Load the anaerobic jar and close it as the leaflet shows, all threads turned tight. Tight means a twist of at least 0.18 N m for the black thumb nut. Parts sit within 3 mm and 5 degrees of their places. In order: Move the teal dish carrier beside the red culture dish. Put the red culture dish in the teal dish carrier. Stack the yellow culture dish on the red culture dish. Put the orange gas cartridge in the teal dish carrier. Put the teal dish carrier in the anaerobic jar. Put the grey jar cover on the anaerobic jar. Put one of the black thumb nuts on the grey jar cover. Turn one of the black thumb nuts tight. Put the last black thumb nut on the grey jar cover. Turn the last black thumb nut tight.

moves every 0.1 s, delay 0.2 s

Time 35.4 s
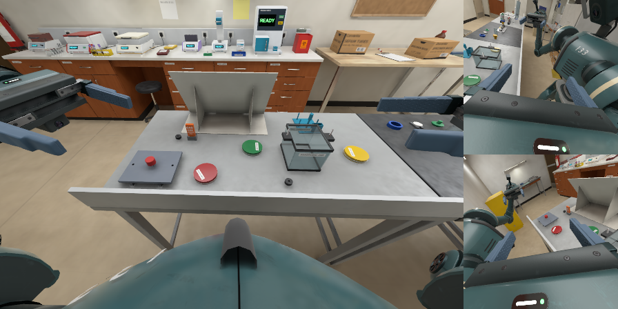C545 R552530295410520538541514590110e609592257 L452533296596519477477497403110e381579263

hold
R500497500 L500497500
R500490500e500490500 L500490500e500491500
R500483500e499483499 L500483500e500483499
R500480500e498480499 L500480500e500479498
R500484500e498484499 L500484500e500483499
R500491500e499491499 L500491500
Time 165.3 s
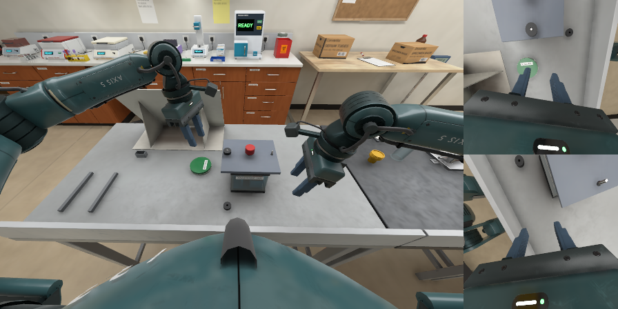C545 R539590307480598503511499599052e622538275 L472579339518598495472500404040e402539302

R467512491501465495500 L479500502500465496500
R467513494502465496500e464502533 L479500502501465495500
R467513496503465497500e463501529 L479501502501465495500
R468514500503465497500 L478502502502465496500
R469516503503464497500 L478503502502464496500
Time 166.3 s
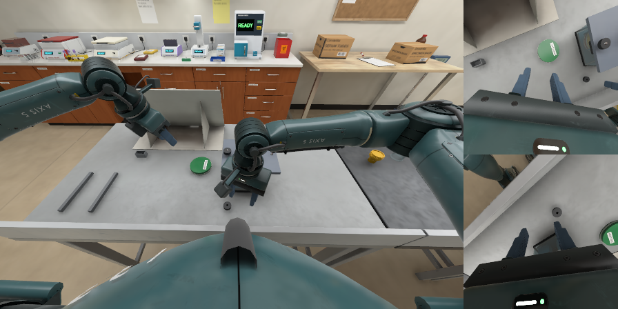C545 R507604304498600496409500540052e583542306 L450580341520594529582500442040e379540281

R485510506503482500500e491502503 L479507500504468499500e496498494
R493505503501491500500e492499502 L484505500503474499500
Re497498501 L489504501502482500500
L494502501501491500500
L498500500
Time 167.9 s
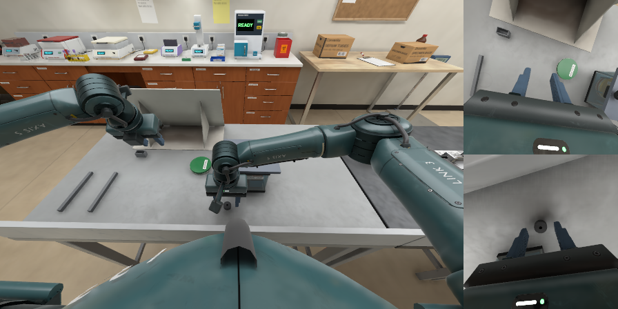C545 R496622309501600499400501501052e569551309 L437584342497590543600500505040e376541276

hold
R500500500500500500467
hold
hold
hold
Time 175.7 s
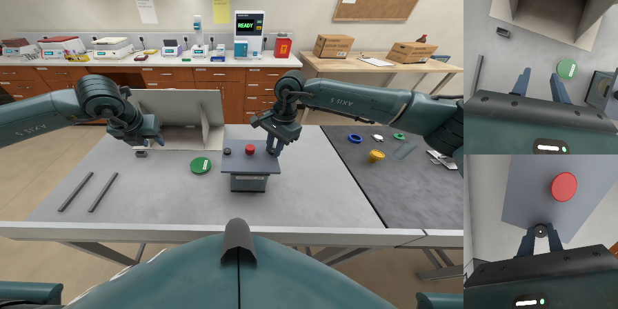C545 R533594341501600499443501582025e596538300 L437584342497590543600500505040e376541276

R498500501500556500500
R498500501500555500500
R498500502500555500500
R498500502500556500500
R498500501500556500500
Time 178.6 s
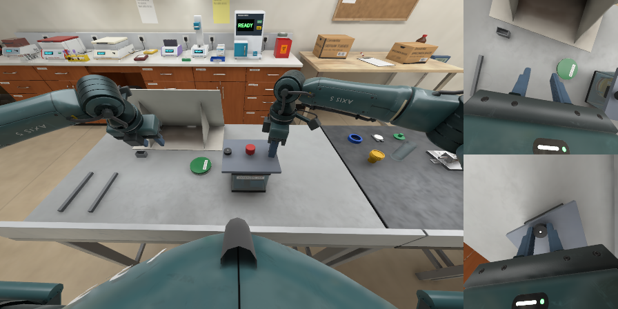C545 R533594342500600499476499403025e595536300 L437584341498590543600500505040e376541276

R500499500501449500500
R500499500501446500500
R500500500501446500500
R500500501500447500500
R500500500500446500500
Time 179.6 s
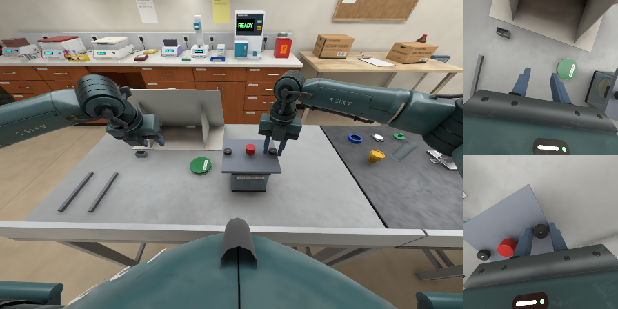C545 R533594341501600498599499487034e595537300 L437584342498590543600500505040e376541276

R500500500500447500500
R500500500500446500500
R500500500500446501500
R500500500500446501500e500498500
R500500500500446500500
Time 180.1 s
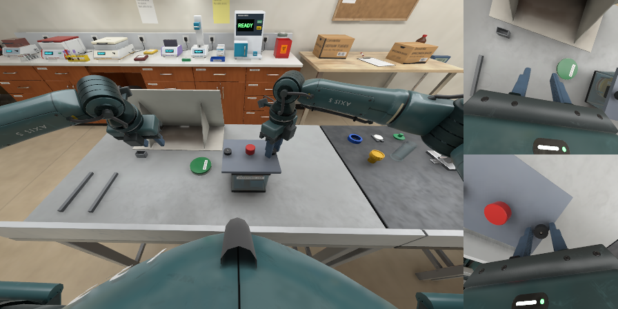C545 R533594341502600499573500569034e595538300 L437584342498590543600500505040e376541276

R500500500501446500500
R500500500500446500500
R500500500500447500500
R500500500500447501500
R500500500500446501500
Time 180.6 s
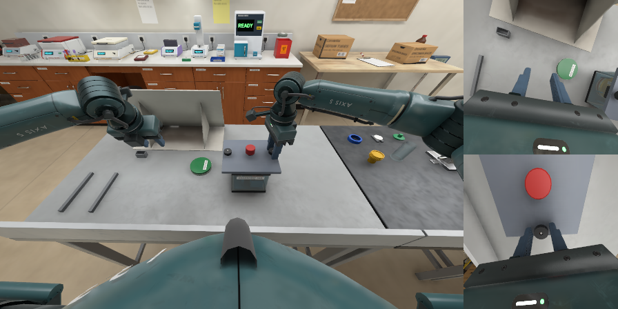C545 R533595341501600499472501596034e595538300 L437585342498590543600500505040e376541276

R500500500500446500500
R500500500501446500500
R500500500501446500500
R500500500500446500500e499497500
R500500500500446500500
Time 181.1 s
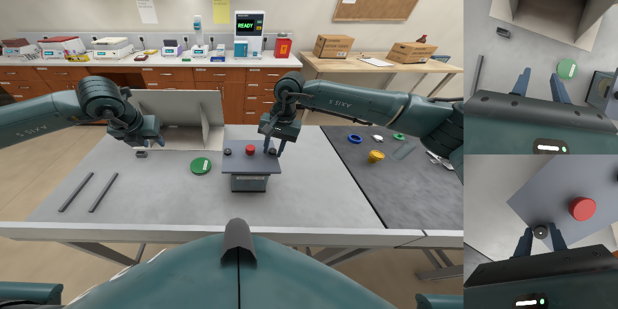C545 R533595341500600499405501530034e596539300 L437585341498590543600500505040e376541276

R500500500500450500466
R500499500500468500500
R500500500500491500500
R499500500500519500500
R499500500500542500500
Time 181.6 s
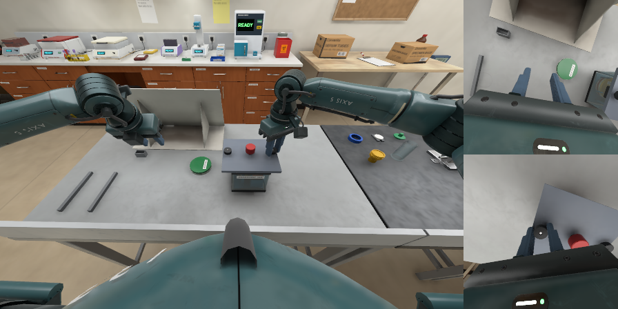C545 R533594341501600499415500447025e595538300 L437583342498590543600500505040e376541276

R499500500500552500500
R499500500500554500500
R500500500500553500500
R500500500500553500500e500497500
R500500500499554500500
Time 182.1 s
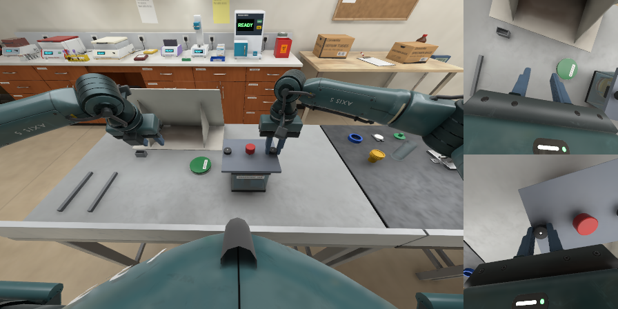C545 R533594341501600499400501502025e595538300 L437584342497590543600500505040e376541276

R500500500499554500500
R500500500500554500500
R500500500500554500500
R500500500499554500500
R500500500499554500500
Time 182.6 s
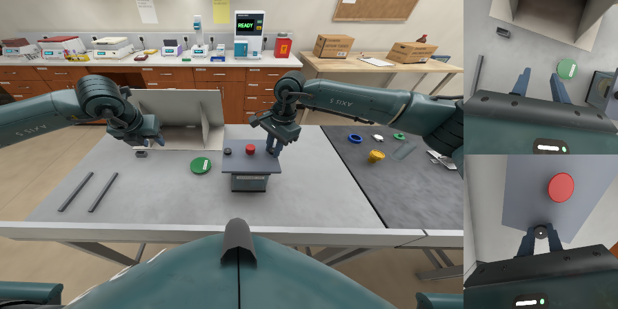C545 R533594341501600500447501585025e596538300 L437584342498590543600500505040e376541276

R500500500499554500500e498497501
R500500500499554500500
R500500499499554500500
R500500499499554500500
R500500499499553500500
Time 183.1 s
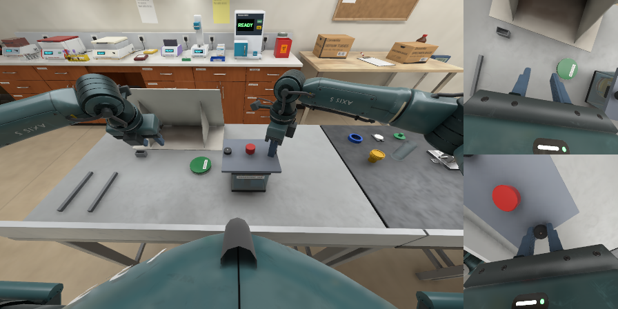C545 R533594342501600500550500587025e595537300 L437584341498590543600500505040e376541276

R500500499499553500500
R500500499499554500500
R500500499499554500500
R500500499499555500500e500498500
R499500499499554500500
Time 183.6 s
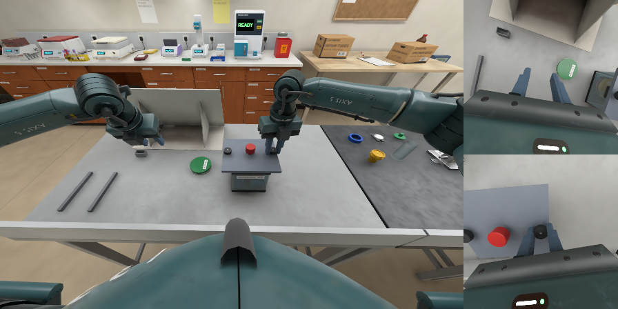C545 R533594341501600499600499506025e595537300 L437584342498590543600500505040e376541276

R499500499499553500500
R499500499499554500500
R499501499499554500500
R499501499499554500500e500498500
R499501499499554500500
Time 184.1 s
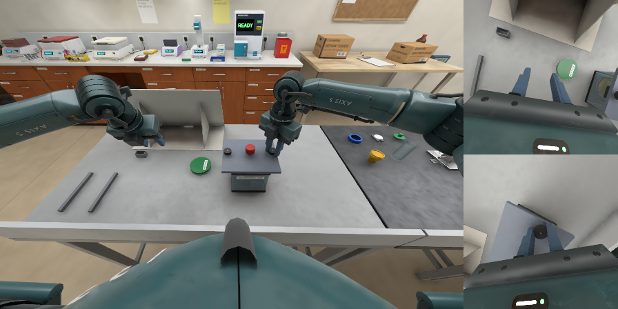C545 R533594341501600499560498420025e595537300 L437584342497590543600500505040e376541276

R499501499499550500500
R499501500499531500500
R499500500499511500500
hold
R499500500500500501500
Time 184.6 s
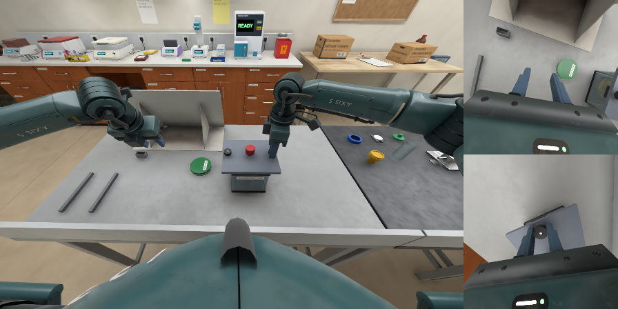C545 R533595341501600499478499402025e595537300 L437585342498590543600500505040e376541276

hold
hold
R499500500499500500510
R499500500499497500500
R500500500500479501500
R501500500500459501500
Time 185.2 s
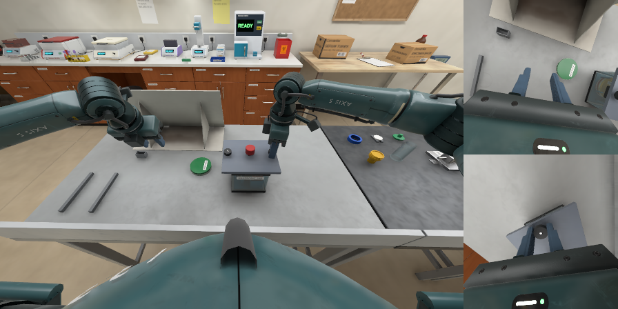C545 R533595341501600499476499403030e595537300 L437585342497590543600500505040e376541276

R501501500501448500500
R500501500501447500500
R500500500500447500500
R500499500500447500500e498497501
R500500500500447500500
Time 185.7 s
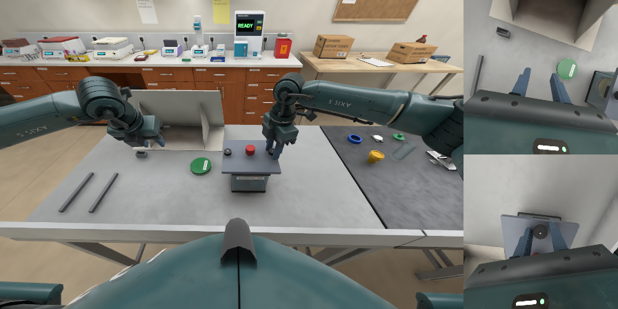C545 R533595341501600499544499410035e595538300 L437585342498590543600500505040e376541276

R500500500500447501500
R500500500500446501500
R500500500501446500500
R500500500501446500500
R500500500500446500500
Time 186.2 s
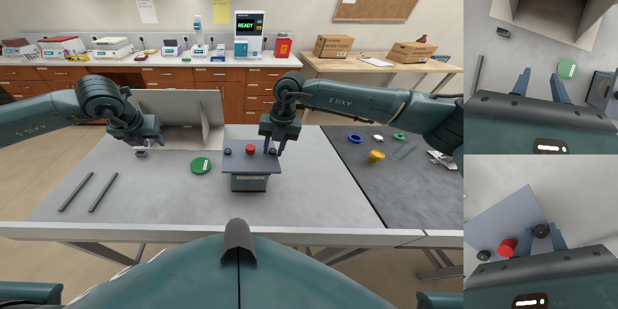C545 R533595341501600498599499486035e595537300 L437584342498590543600500505040e376541276

R500500500500446500500
R500500500500447500500
R500500500500447500500e500499500
R500500501500446501500
R500500501500446501500
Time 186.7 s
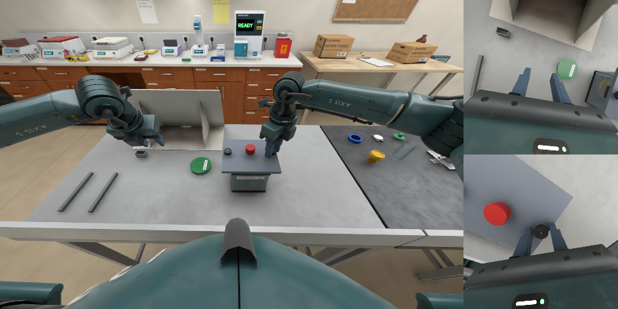C545 R533595341501600499566500575035e595538300 L437584342498590543600500505040e376541276

R500500500501446500500
R500500500501447500500
R500500500500447500500
R500500500500446500500
R500500499500446500500e501498499
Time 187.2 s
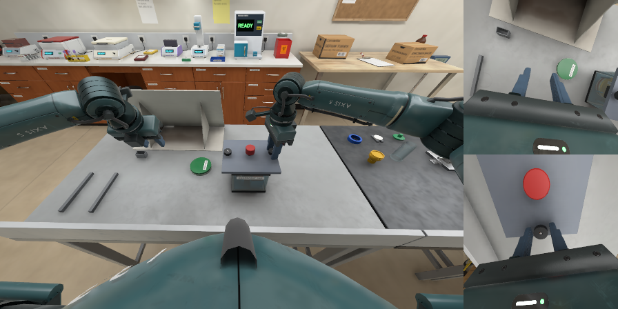C545 R533595341501600500483500599035e595539300 L437585341498590543600500505040e376541276

R500500499500446500500
R500500500500447500500
R500500501500447500500
R500500500500447500500
R500500500500446500500
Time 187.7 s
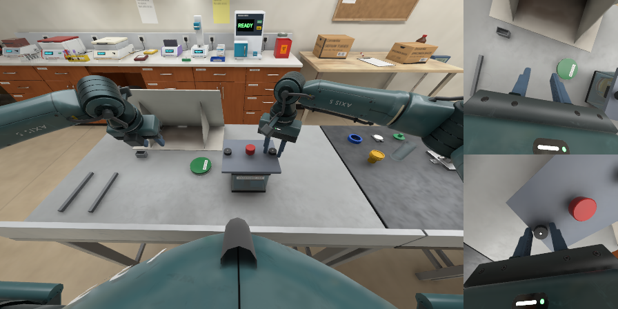C545 R533595341501600499405501531035e596539300 L437584342498590543600500505040e376541276

R500500500500449500465
R500500500500468501500
R500500500500491501500
R499500500500519500500
R499500500500541500500e500496500 Le500501500
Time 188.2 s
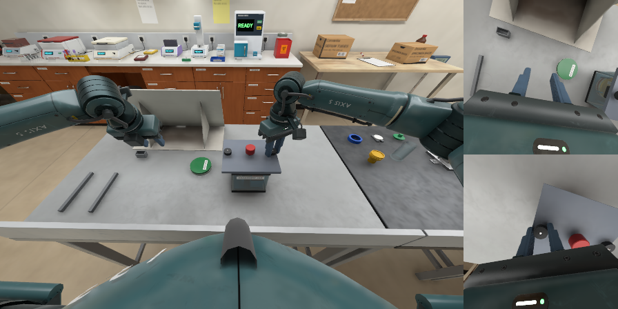C545 R533595341501600499413500451026e596539300 L437584342498590543600500505040e376541276

R499500500500552500500
R500500500500554500500
R500500500499553500500
R500500500499553500500
R500500500500553500500
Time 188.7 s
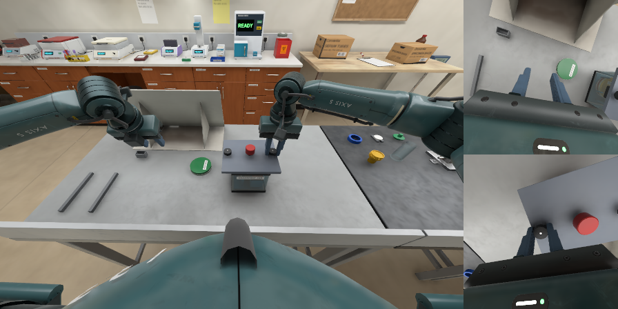C545 R533595341500600499401500514025e596539300 L437585342498590543600500505040e376542276

R500500500500554500500
R500500500499554500500
R500500500499554500500e498497501
R500500500499554499500
R500500500499554499500
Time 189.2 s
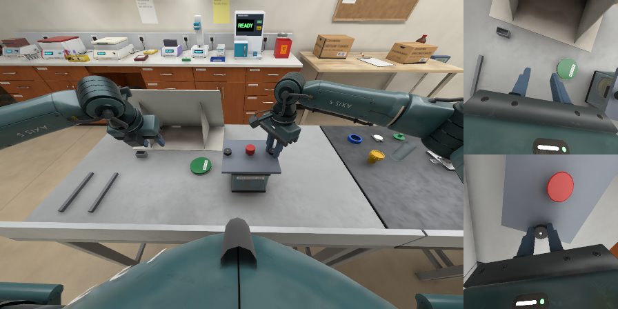C545 R533595341500600500456500590025e596539300 L437585342498590543600500505040e376542276

R500500500500553500500
R500501500500554500500
R500501500499553500500
R500501500499553500500
R500501500499554500500e498496501
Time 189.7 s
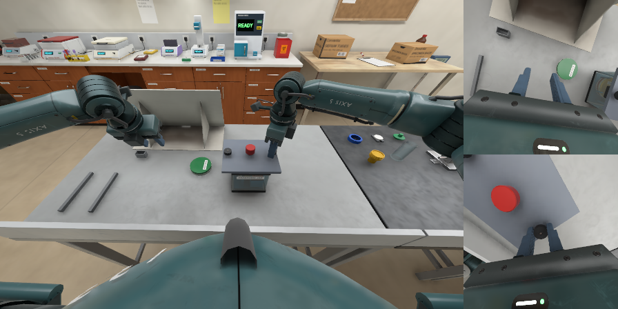C545 R533595341501600500551500586025e595538300 L437584342498590543600500505040e376542276

R500501499499554500500
R500501499499554500500
R500501499499554500500
R500501499499554500500
R499501499499554500500
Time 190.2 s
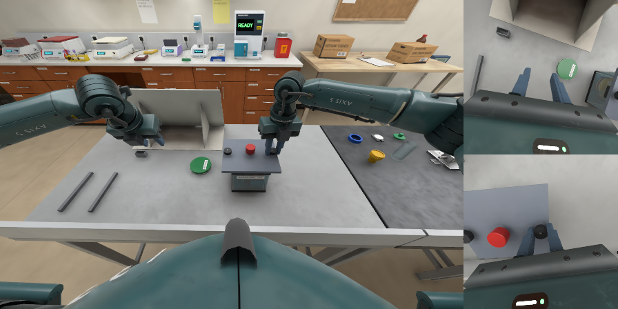C545 R533594341501600499599499515025e595537300 L437584342498590543600500505040e376541276

R499501499499554500500
R499501499499554500500
R499501499499553500500
R499501499499553500500
R499501499499554500500
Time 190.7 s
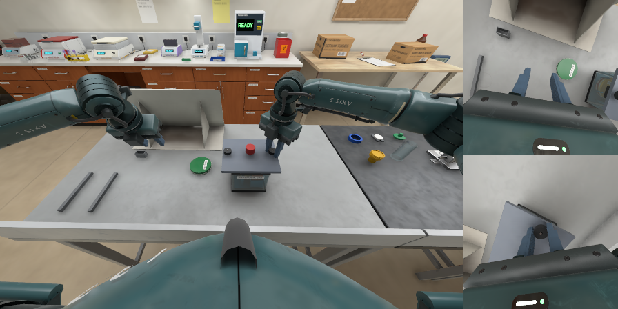C545 R533594341501600499559499419025e595537300 L437584342498590543600500505040e376541276

R499501499499550500500e498495501
R499501500499532500500
hold
R499501500499502500500
hold
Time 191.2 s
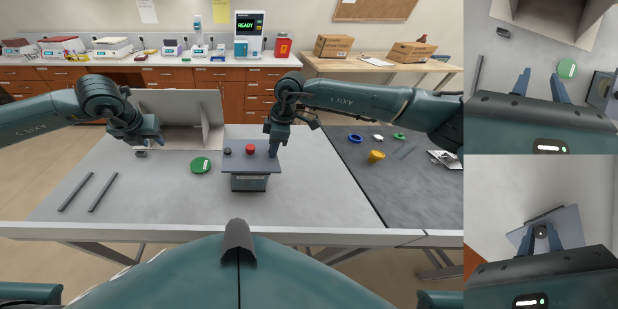C545 R533595341501600499480500402025e595536300 L437584342498590543600500505040e376541276

hold
R500500500500500500500
hold
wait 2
R499500500500500500510
R499501500499496500509
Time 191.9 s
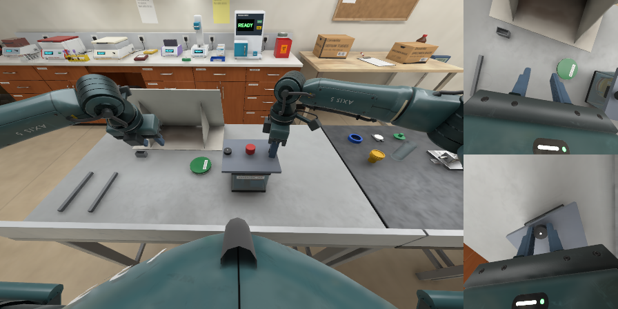C545 R533594341501600499475499403025e595536300 L437584342498590543600500505040e376541276

R500501500499478500500
R500500500500459500500
R500499500501449500500
R500500500501447500500
R501500500500447500500
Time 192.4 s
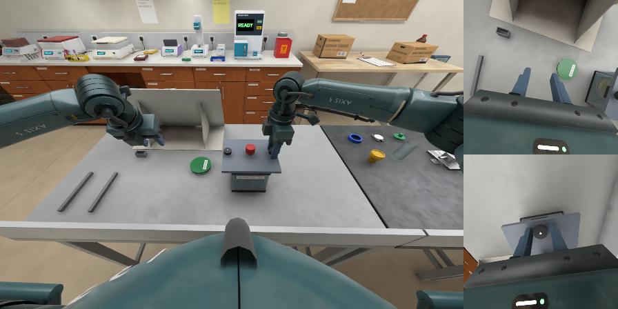C545 R533595341501600498516498401034e595536300 L437584342498590543600500505040e376541276

R501500500500446500500
R500500500500447501500
R500500500500446501500
R500500500500447500500e500499500
R500500500501447500500
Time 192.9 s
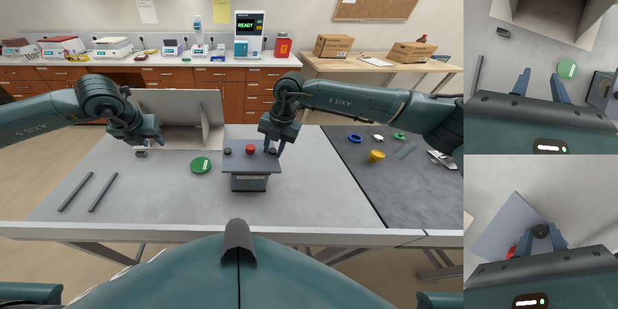C545 R533595341501600499591499458034e595537300 L437584342498590543600500505040e376541276

R500500500501447500500
R500501500500447500500
R500500500500446500500
R500500500500446501500
R500499500500447501500
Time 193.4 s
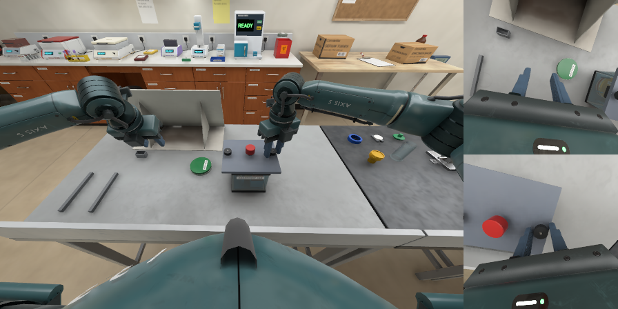C545 R533595341501600499586499552034e595538300 L437585341498590543600500505040e376542276

R500500501500447500500e500497500 Le499500500
R500500501501446500500
R499500500501447500500
R500500499500447500500
R500500500500447500500
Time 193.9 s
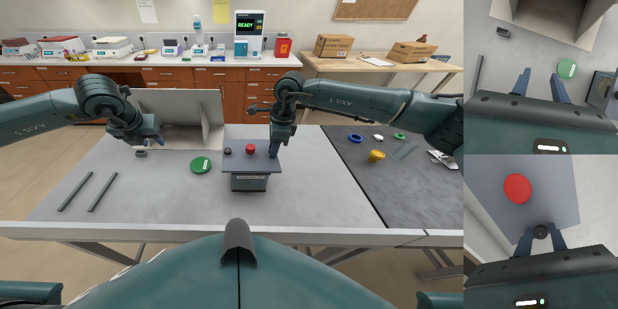C545 R533594342501600500504500600034e595537300 L437584341498590543600500505040e376541276

R500500500500447500500
R500500500500447500500
R500500500500447500500
R500500500500446500500
R500500500500446500500e500499500
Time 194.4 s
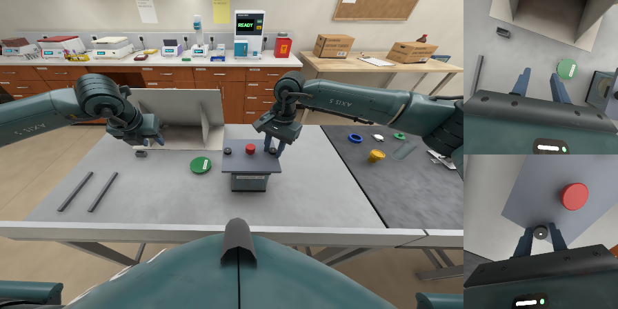C545 R533594341501600499419501559034e595538300 L437584342498590543600500505040e376541276

R500500500500447500500
R500500500500447501500
R500500500500450501466
R500500500500468500500
R500500500500491500500
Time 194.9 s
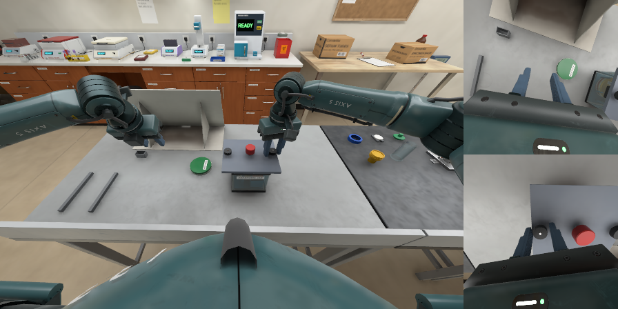C545 R533595341500600499406500466034e595539300 L437584342498590543600500505040e376541276

R499500500500519500500
R499500500500541500500
R499501500500552500500e500496500 Le499500500
R499501500500554500500
R500501500499553500500
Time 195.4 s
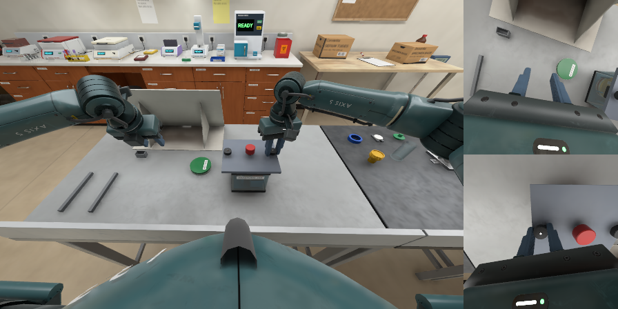C545 R533595341500600499401500486025e595539300 L437584342497590543600500505040e376541276

R500501500499553500500
R500501500499553499500
R499501500500553499500
R499501500500554500500
R500501500500554500500
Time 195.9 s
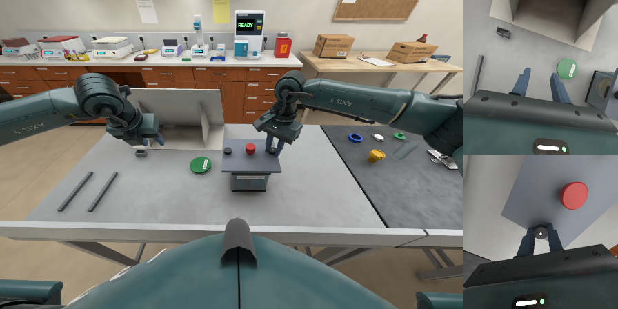C545 R533594342501600499433501574025e596538300 L437583342498590543600500505040e376540276

R500501500499554500500
R500501500499553500500
R500501500499553500500e500498500
R500501500500553500500 Le500502500
R500501500499554500500
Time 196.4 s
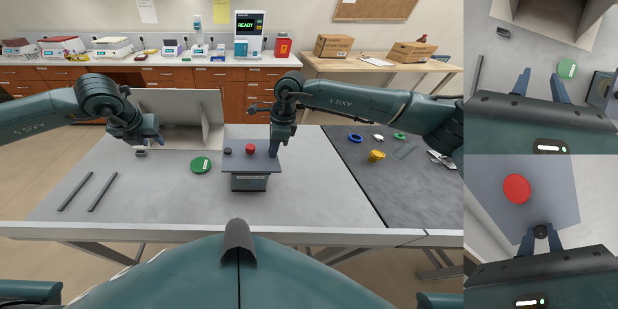C545 R533594342501600500525500597025e595538300 L437584342498590543600500505040e376540276

R500501500499554500500e498496501
R500501500499554500500
R500501500500553500500
R500501500500553500500
R500501500499553500500
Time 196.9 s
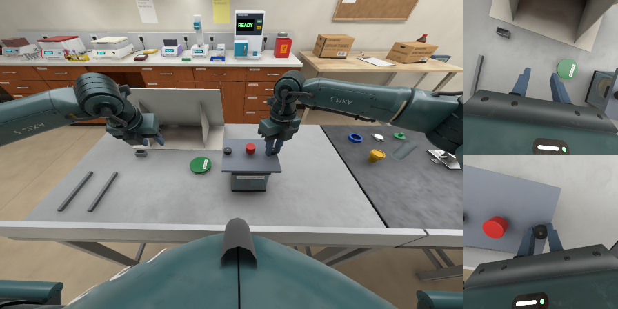C545 R533594342501600499594499533025e595536300 L437583342498590543600500505040e376541276

R499501500499554500500
R499501500499554499500
R499501500499554499500
R499501500499553500500
R499501500500553500500
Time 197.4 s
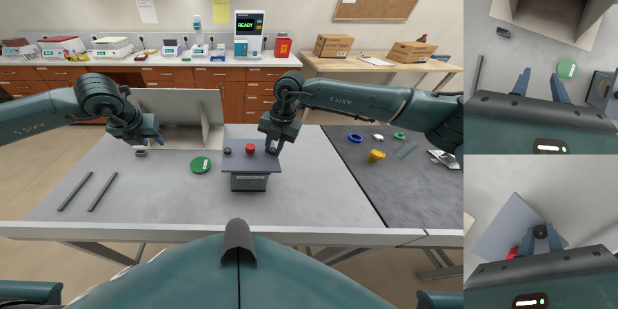C545 R533594342501600499580498440025e595536300 L437583342497590543600500505040e376541276

R499501500500553500500
R499501500499553500500
R499501500499550500500
R499501500500532500500
R499501500500512500500
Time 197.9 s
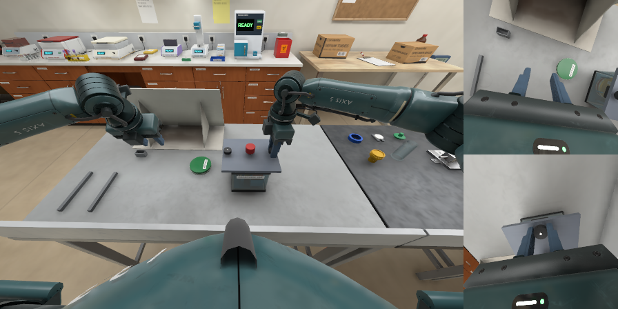C545 R533594342501600499495499400025e595536300 L437583342497590543600500505040e376541276

hold
hold
R500500500500500500500
hold
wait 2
R499500500500500500510
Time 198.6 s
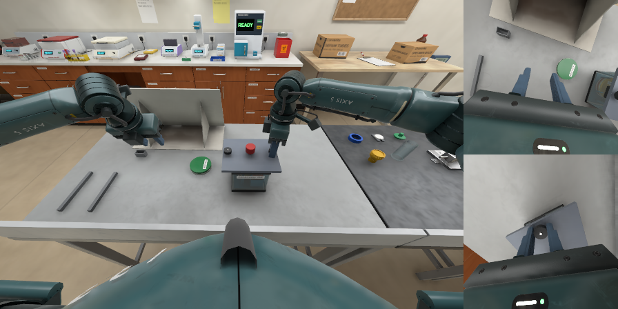C545 R533594341501600499475499403025e595536300 L437583342498590543600500505040e376541276

R499501500500496500500
R500501500500477500500
R500500500500456500500
R500500500500446500500
R500500500500444501500
R500500500500444501500
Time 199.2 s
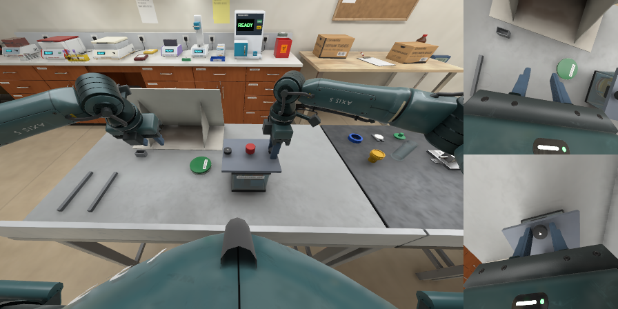C545 R533594341501600499507499400035e595537300 L437583342498590543600500505040e376541276

R500500500500444500500
R500500500501444500500
R500500500501444500500e500499500
R501500500500444500500
R500500500500444500500
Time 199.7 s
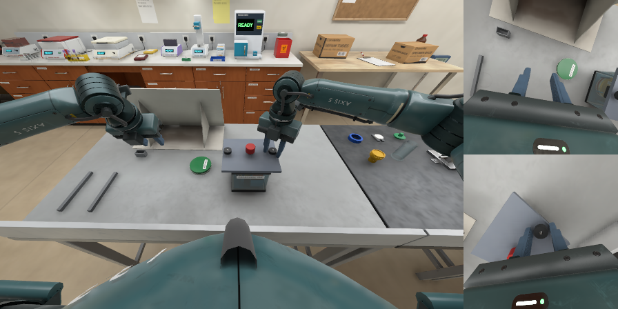C545 R533594341501600499589498455035e595538300 L437583342498590543600500505040e376541276

R500501500500444501500
R500500500500445501500
R500500501500444500500
R500500501501444500500e500499500
R500500500501445500500
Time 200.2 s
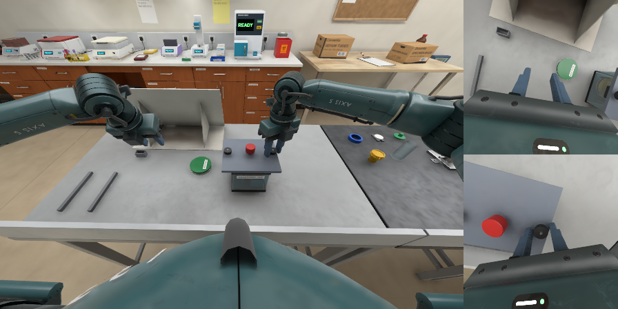C545 R533595341501600499585500553035e595538300 L437584342498590543600500505040e376541276

R500500500500444500500
R500500500500444500500
R500500500500444501500
R500500500500444501500
R500500500500444500500e500498500 Le499500500
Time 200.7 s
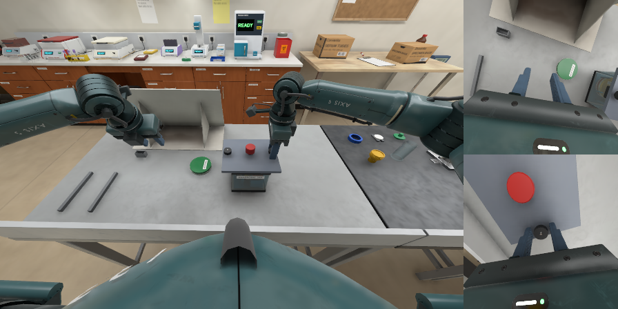C545 R533595341501600499499501600035e595539300 L437584342498590543600500505040e376541276

R500500500500444500500
R500500500500444500500
R500500500500444500500
R500500500500444500500
R499500500500444501500
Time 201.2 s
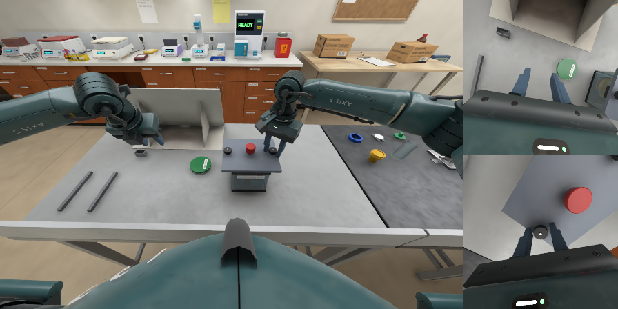C545 R533594341501600499419501559035e596538300 L437583342498590543600500505040e376540276

R500500500500448501465
R500500500501466500500
R500500500501490500500
R499500500500519500500e501496499
R499501500499540500500
